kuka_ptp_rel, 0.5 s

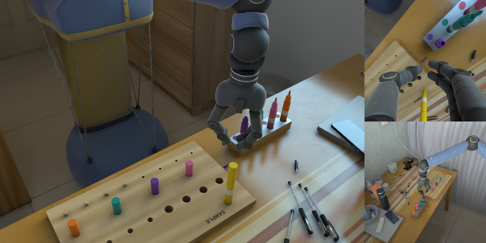R joints 108 11 -117 74 -72 24 106, 898 -6 98, -2 -1 -100, 68 73 -2, 11, tips 0 -18 177, 15 16 178, -15 16 178. Torso joints 553. Base. Camera 1369 -461 686, -65 42 -64, 54 84 0

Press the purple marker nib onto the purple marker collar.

PTP_REL {A1 -1.06, A2 0.35, A3 -0.40, A4 0.75, A5 1.49, A6 -1.71, A7 20.90}
GRIP(11.6)
